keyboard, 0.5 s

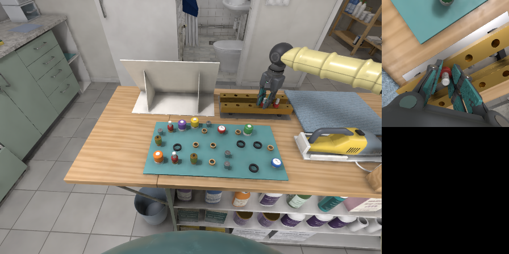R 348 548 698, -1 100 0, -64 0 77, 23. Base. Camera 626, 0 72 70, 100 0 0

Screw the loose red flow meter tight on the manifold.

> e54 x23
